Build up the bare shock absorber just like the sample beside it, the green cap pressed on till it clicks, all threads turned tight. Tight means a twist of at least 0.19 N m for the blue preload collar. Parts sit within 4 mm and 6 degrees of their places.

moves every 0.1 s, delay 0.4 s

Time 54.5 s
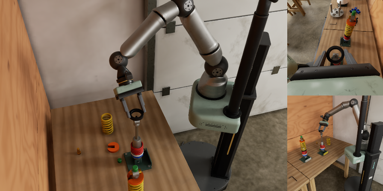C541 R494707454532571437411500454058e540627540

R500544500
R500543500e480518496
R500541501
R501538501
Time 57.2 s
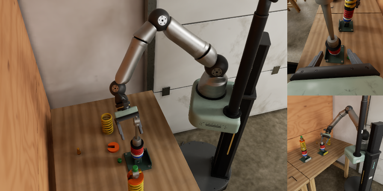C541 R486752466529570435408500460080e518648547

R464506536500512500500
R467507533500511500500
R474506526500509500500
R481505521500507501500
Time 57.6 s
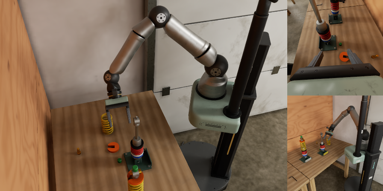C541 R471752484518570431403500475080e518648555

R487505514500504500500
R492503508501503500500
R496501503
hold
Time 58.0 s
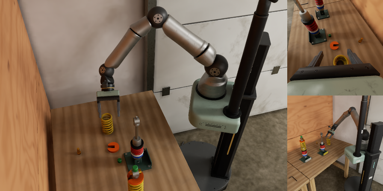C541 R457755498506570429400500492080e516653562

hold
hold
R500503500
R500507500
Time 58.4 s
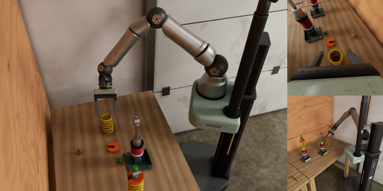C541 R453756502502571430400500497080e516654563

R500513500
R500518500
R500521501
R500520501
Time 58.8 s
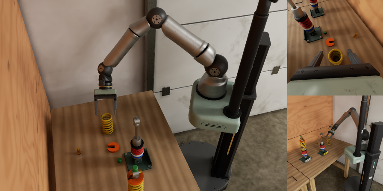C541 R453757502502571430400500497080e516654564

R500517501
R500514500
R499509500
R500505500500500500460
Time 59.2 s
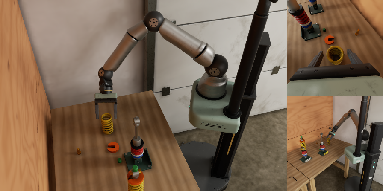C541 R453765503503571430400500496080e513659565

R500502500500500500460
R500500500500500500460
R500499500500500500490
R500499500500500500490
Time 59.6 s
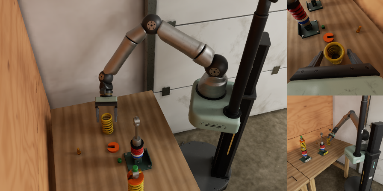C541 R453770503502571430400500496080e510663566

R500499500500500500490
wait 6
R500498500
hold
hold
hold
R501494499
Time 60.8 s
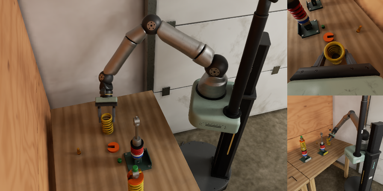C541 R453771503503571430400500496058e510664565

R502488498e504490496
R504477496e508482494
R506467494499499500500e513477494
R509457491499498500500
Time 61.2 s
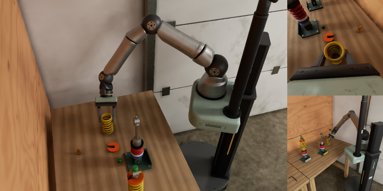C541 R453770503503571430400500496058e510664565

R510453489500498500500
R511451487500498500500
R512452485
R514453483500498500500
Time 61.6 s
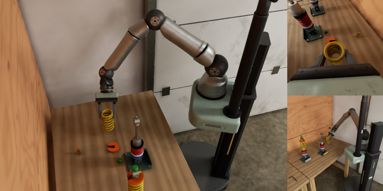C541 R455759500503571429400500495058e514656563

R515453482
R516454481
R517455481499498500500
R517455480
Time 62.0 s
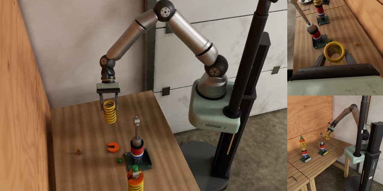C541 R460738494505571430400500493058e524643559

R517455480
R517454480500499500500
R517456480500498500500
R518460478499498500500
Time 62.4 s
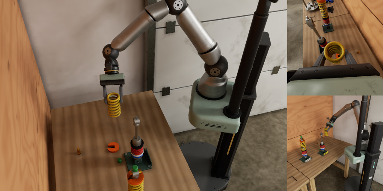C541 R467718486506571430400500491058e535632554

R520465476
R521472474500499500500
R523480473500498500500
R523488472
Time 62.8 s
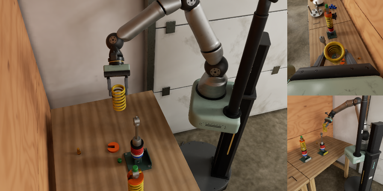C541 R475699477508571430401500489058e547624549

R522493475
R519498478
R515501482500499500500
R510502488
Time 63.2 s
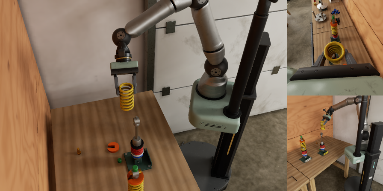C541 R484688465509571430401500487058e556620544

R506501493
hold
R501499500
hold
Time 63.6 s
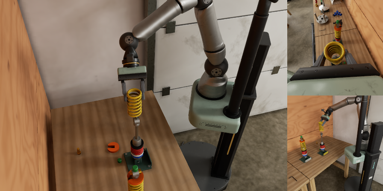C541 R492688455510571430401500486058e560618541

hold
R500500500
R500502500
R500509500
R500518501
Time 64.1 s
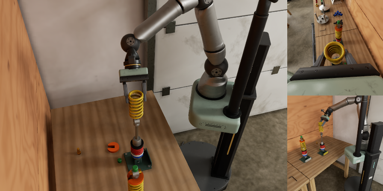C541 R493689454510571430401500486058e560618541

R500528501
R501535501
R501538501
R500540501e479509499
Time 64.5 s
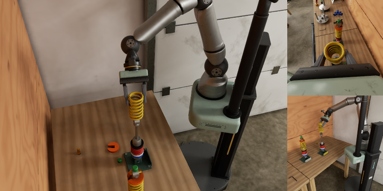C541 R493692454510571430401500486058e559618541

R500540501
R500540500
R500538501
R500534501
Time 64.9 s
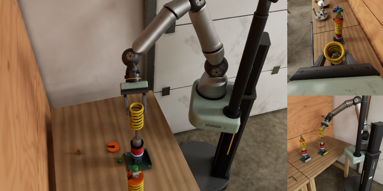C541 R493708454510571430401500486058e552621542

R501527501
R500520500
R500513500
R500506500
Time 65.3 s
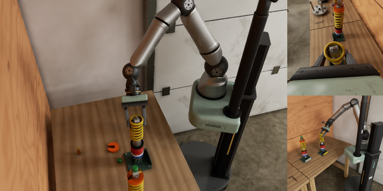C541 R493726454510571430401500486058e542627542

R501501501
hold
hold
hold
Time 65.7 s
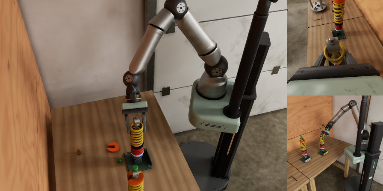C541 R493734454510571430401500486058e535631543

R500500500500500500522
hold
hold
hold
R500500500
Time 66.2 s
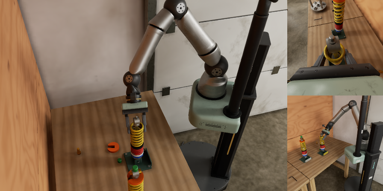C541 R493734454510571430401500486058e534631543

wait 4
R500501500
hold
hold
hold
R499499504501501500500
R498499509501503500500
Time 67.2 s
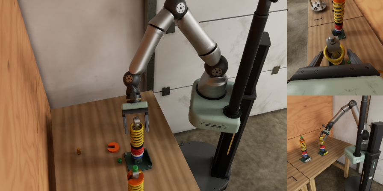C541 R493734454510571430401500486080e534632543

R497498517503506500500
R495499523505509500500
R494500526506511501500
R493504527508512500500
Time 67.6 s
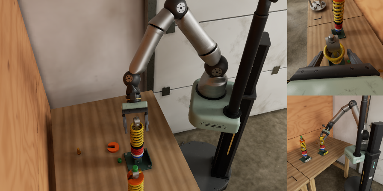C541 R493734456509572431401500487080e535631543

R493508523510513499500
R492511519512513499500
R492513517512513498500
R492514516512513498500
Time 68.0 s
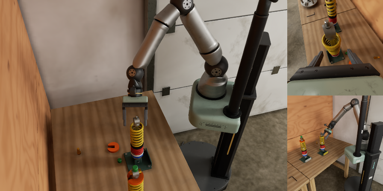C541 R491734466499577436400500501080e541627544

R492514514512513498500
R492514512511514497500
R490516510510515497500
R489517508508515497500
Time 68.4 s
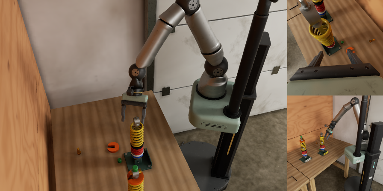C541 R487739474490586451402501521080e546624539

R489518505507515497500
R489520503506516496500
R488520499505517497500
R488521498504517498500
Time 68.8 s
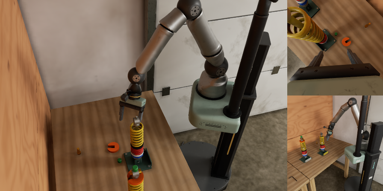C541 R483746479485593468409500542080e547625529

R488521497503517498500
R487522496503518497500
R487522496503518497500
R488522496502517497500
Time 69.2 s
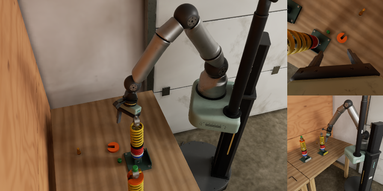C541 R478754480483596479422500563080e543629518

R488521496502517497500
R487521496502518497500
R488521496502518497500
R488521497501517497500e493525477
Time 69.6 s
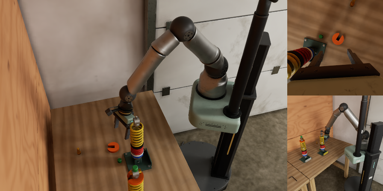C541 R473764478483598488441500581080e539637506

R489520497501515497500e493524480
R490518497501514497500
R492514498501512498500
R494511498500509499500
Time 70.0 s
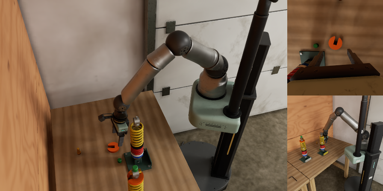C541 R467773477486599495465500594080e534647496

R496507499500506499500
R497504500500503499500
hold
hold
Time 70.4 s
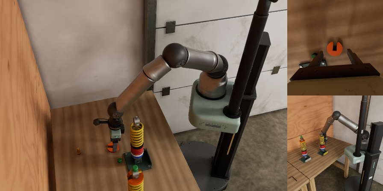C541 R463781476489599499485500599080e531657488

R500502500
R500505500
R500507500
R500509499
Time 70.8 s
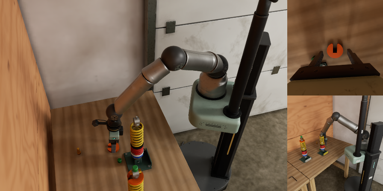C541 R462782475490600499489500599080e530659487

R500510499
R500509500
R500505500
R500503500500501500460
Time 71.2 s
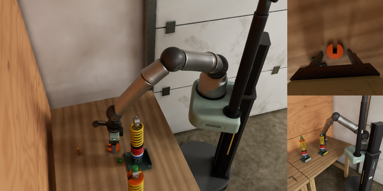C541 R462784475490600499489500599080e529660487

R500501500500501500460
R500500500500500500460
R500499500500500500490
R500499500500500500490
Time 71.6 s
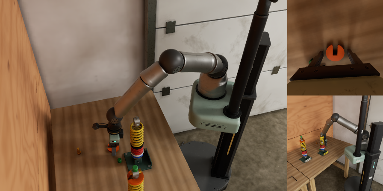C541 R462788475490600499489500599080e528663487

R500500500500500500490
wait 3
R501494502500499500500
R503488503
R504478505500498500500
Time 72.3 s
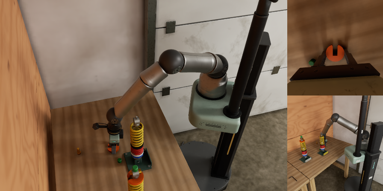C541 R462788475490600499489500599058e528663487

R506468506500497499500
R509459508500497499500
R511454508501497499500
R515453507501496499500
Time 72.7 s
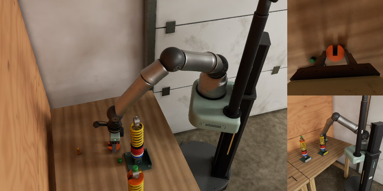C541 R463784476490600499488500599058e529661487

R518454506500496499500
R522455504500496498500e530471512
R524457502501496498500e532473511
R528458499501496499500
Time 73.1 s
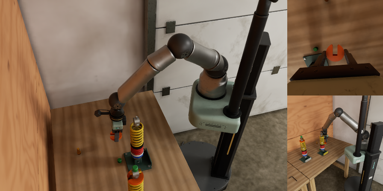C541 R467766479491600499483500599058e536648492

R530458498501496499500
R531459498500496498500
R530460497500497498500
R529464494501497499500
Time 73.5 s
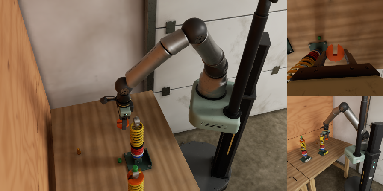C541 R477746481493600498477500597058e549635498

R529470489501496499500
R527479484501496499500
R524487479500497499500
R521496474500497499500
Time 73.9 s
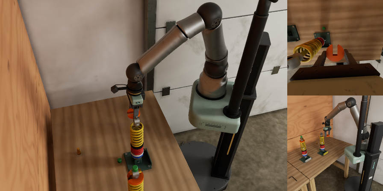C541 R491729480495600498472500596058e564623508

R517501473
R513505476500498500500
R510507479
R507506485
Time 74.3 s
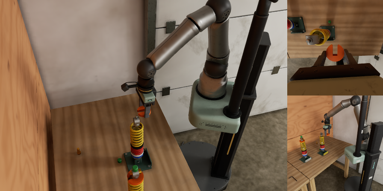C541 R502721472496600499467500594058e572619513

R504504491
R501501496
hold
R500500500
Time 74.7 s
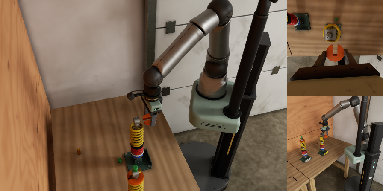C541 R507723462496600499465499594058e573620509

hold
R499500500500499500500
R497500499
R495501499
R492502498e497504492
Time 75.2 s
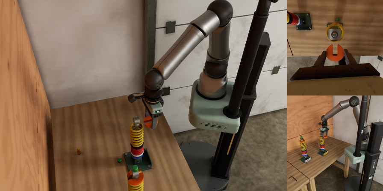C541 R508724460496600499465500594058e573621508

R490502497500499499500e496505490
R489501496
R489501497
R491501498
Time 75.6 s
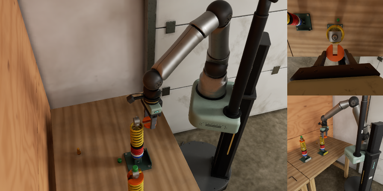C541 R506724460496600499464500593058e573621507

R494501498
hold
hold
hold
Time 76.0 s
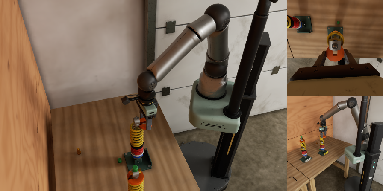C541 R502724458497600499463500593058e570623504

R497500499499500502500
R493500498499500504500
R490500497499500505500
R488500496498500505500
R488500497
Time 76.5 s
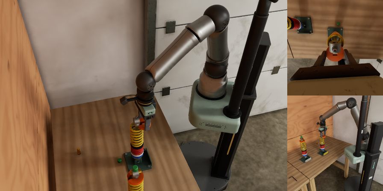C541 R501724458497600499463500593058e569624503

R488500497
R491501497500500499500
R495501498
hold
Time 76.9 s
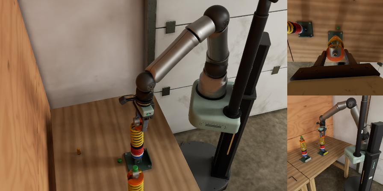C541 R497724457490599496463500593058e569624503

hold
R500501500500500500522
hold
hold
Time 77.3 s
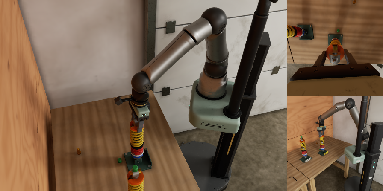C541 R493724456491599496463500593058e567626501

hold
hold
hold
R500496500
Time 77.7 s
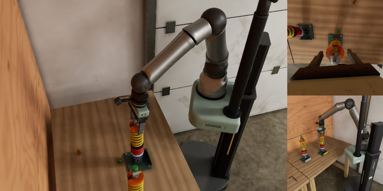C541 R493725456491600496463500593080e567626501

R500491501500500501497
R499486500500500502500
R496482499499499503500
R488483496498498505491
R480487493497498506478
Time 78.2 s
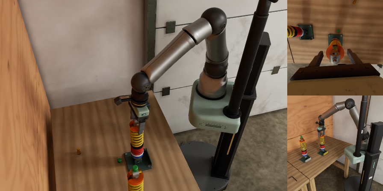C541 R493724456491599496463500593080e567625501

R470498492496497508500
R463508492496496510490
R460517494495497510500
R458523496494498511495
